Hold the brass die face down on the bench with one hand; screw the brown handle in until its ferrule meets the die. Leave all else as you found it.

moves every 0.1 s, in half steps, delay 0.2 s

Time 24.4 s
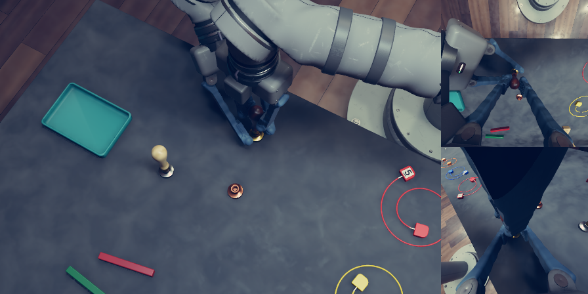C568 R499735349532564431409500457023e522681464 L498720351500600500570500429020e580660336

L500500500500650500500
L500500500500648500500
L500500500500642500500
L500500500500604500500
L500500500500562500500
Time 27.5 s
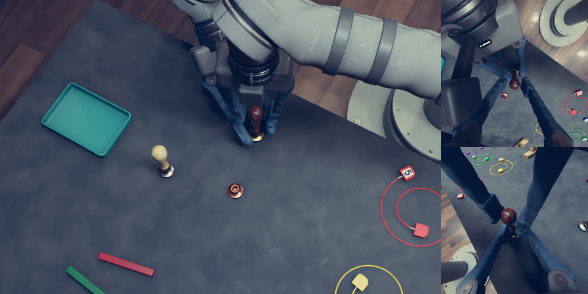C568 R499735349533564431409500458023e522681464 L498721351500600500600500496032e580659335

L500500500500350500500
L500500500500352500500
L500500500500352500500
L500500500500352500500
L500502500500352500500
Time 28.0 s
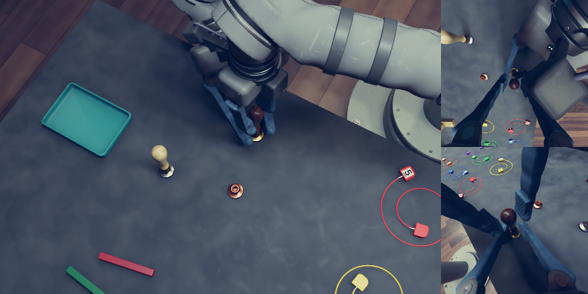C568 R499735349533564431409500458023e522681464 L498720351500600500557500582032e580658334

L500500500500352500500
L500500500500352500500
L500500500500350500500
L500500500502350501500
L498500499502350501500
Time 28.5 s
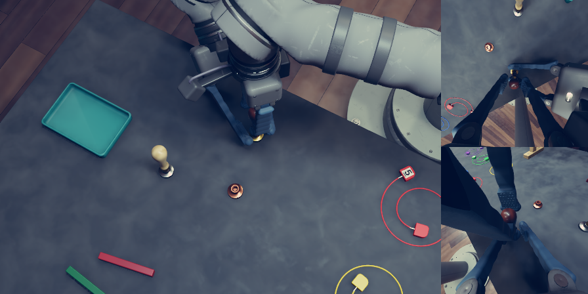C568 R499735349533564431409500458023e522681464 L498721351500600499463501593032e580656333

L500500500502352501500
L501500498500352500500
L501500498500360500500
L500500500500396500500
L500500500500438500500
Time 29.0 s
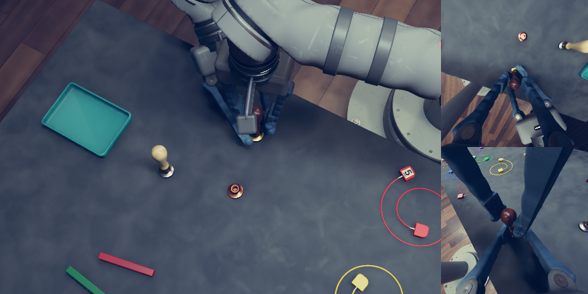C568 R499735349533564431409500458023e522681464 L498720351500600500402500519032e579654332

hold
L500500500500490500468
hold
hold
hold
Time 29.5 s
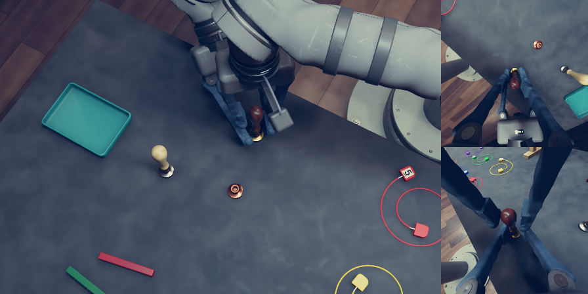C568 R499735349533564431409500458023e522681464 L498720351500600500401500483032e579653332

hold
hold
L498500499500508500500
L498500499500544500500
L500500500500588500500
L500500500500622500500
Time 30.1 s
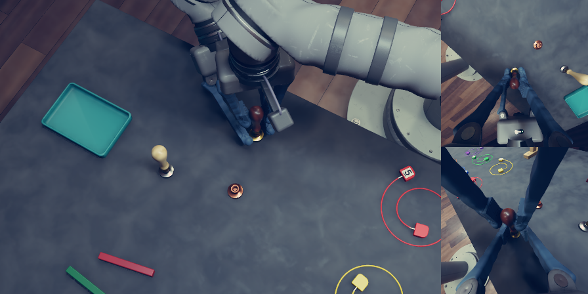C568 R499735349533564431409500457023e522681464 L498720351500600500401500483020e579653332

L500500500500640500500
L500502500500646500500
L500502500500648500500
L500500500500648500500
L500500500500648500500
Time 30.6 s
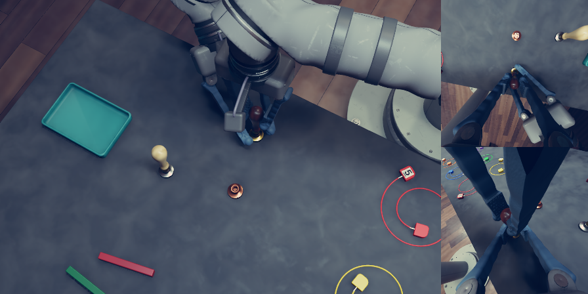C568 R499735349533564431409500458023e522681464 L498720351500600500415500553020e579655333

L499500502501648498500
L499500502501648498500
L499500502501650498500
L499500502502650501500
L499500502502650501500
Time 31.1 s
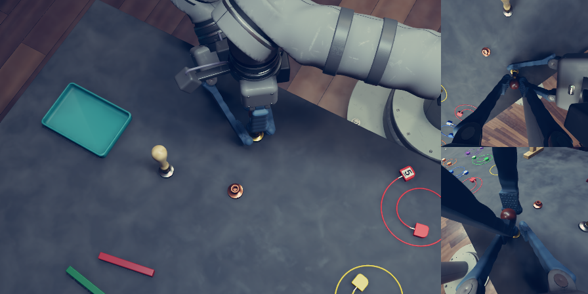C568 R499735349533564431409500458023e522681464 L498721351500600500498500600020e580657334

L500500500502648501500
L500500500500648500500
L500500500500648500500
L500500500500650500500
L500500500500650500500
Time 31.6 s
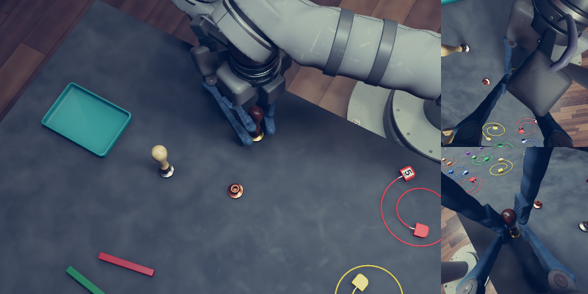C568 R499735349533564431409500458023e523681464 L498721351500600500583500556020e580659335

L500500500500650500500
L500500500500648500500
L500500500500648500500
L500500500500648500500
L500500500502648501500
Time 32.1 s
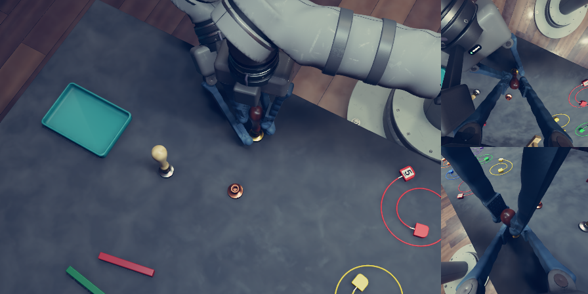C568 R499735349532564431409500457023e523681464 L498721351500600500592500460020e580660336

L500500500502648501500
L500500500502650501500
L499500502500650500500
L499500502500650500500
L499500502500642500500
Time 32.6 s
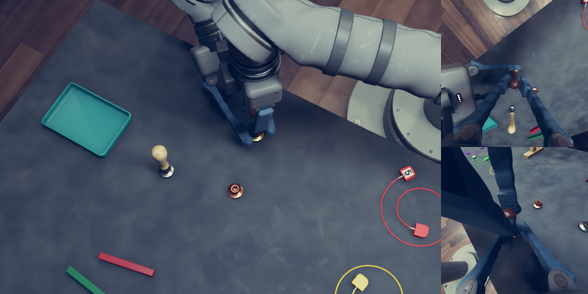C568 R499735349533564431409500457023e523681464 L498721351500600500507500400020e580661336

L500500500502604501500
L500500500502562501500
hold
hold
hold
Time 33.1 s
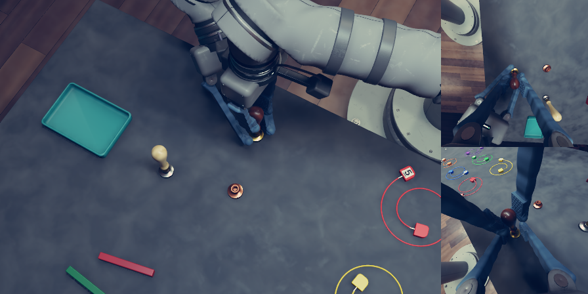C568 R499735349533564431409500458023e523681464 L498721351500600500439500420020e580662337

hold
L500500500501500498512
hold
hold
hold
hold
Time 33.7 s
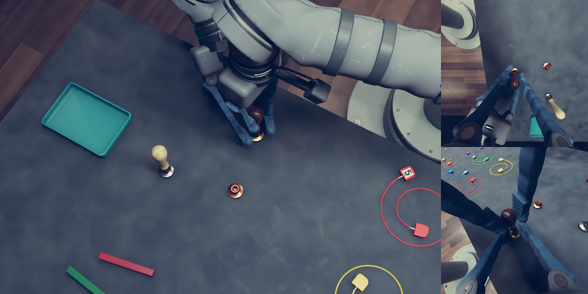C568 R499735349533564431409500458023e522681464 L498721351500600500436500423020e580662337

hold
L500500500500492500500
L500500500500456500500
L500500500500412500500
L500500500500378500500
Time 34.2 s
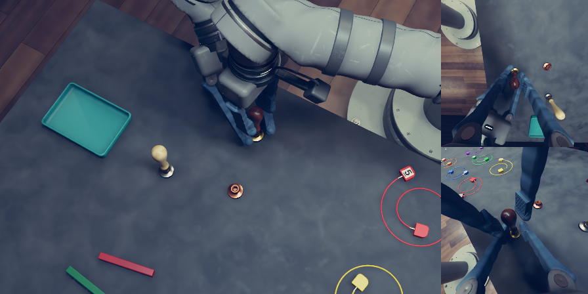C568 R499735349533564431409500458023e522681464 L498721351500600500438500422032e580662337

L500500500498360499500
L500500500498354499500
L500500500500352500500
L500500500500352500500e500490493
L500500500500352500500
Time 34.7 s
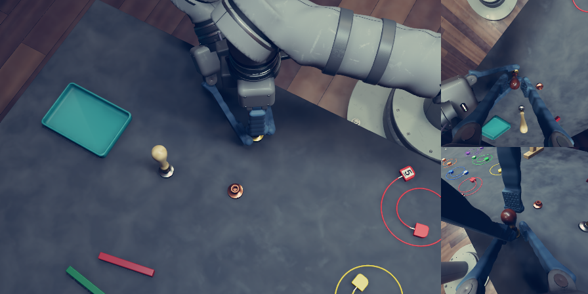C568 R499735349533564431409500458023e522681464 L498721351500600500514500401032e580661337

L499500497500350500500
L498500499500350500500
L500500500500350500500
L500500500500352500500
L500502500500352500500
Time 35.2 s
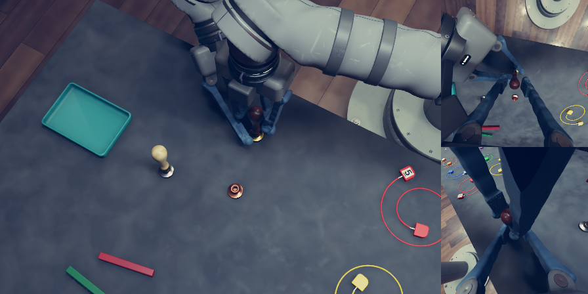C568 R499735349533564431409500458023e522681464 L498721351500600500591500458032e580660335

L500500500500352500500
L500500500501352498500
L500500500501350498500
L500500500500350500500
L500500500500350500500
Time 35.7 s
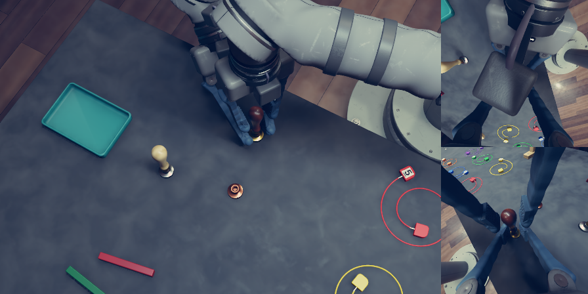C568 R499735349533564431409500457023e522681464 L498721351500600500585500553032e580659335

L500500500500352500500
L500500500500352500500
L500500500500352500500
L500500500500350500500
L500500500500350500500
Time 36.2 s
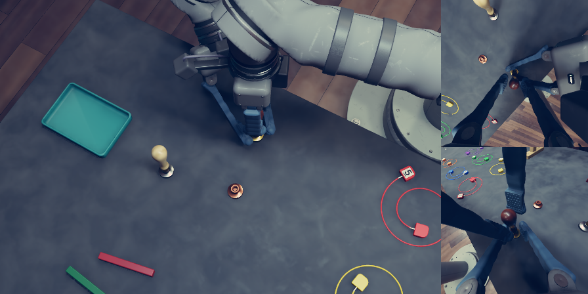C568 R499735349533564431409500457023e522681464 L498721351500600500501500600032e580657334

L500500500500350500500
L501500498500352500500
L498500499502352501500
L498500499502352501500
L500502500500358500500
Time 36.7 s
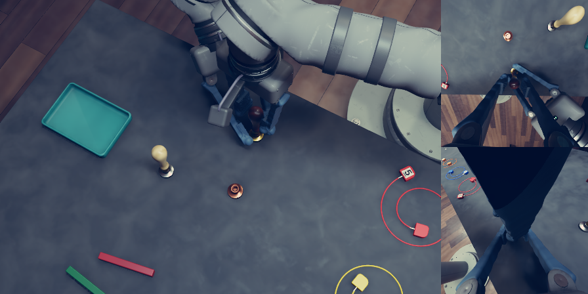C568 R499735349533564431409500457023e523681464 L498721351500600500417500555032e579656333

L500500500500394500500
hold
L500500500
L500500500500492500468
hold
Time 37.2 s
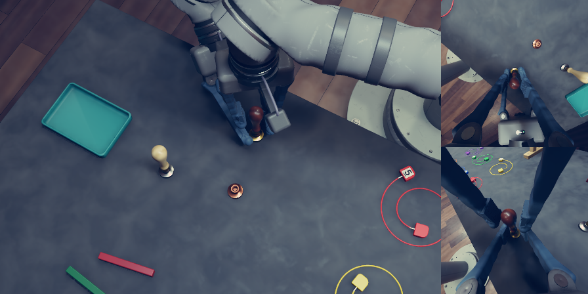C568 R499735349533564431409500457023e523681464 L498721351500600500401500485032e579654332

hold
hold
hold
hold
L500500500500506500500
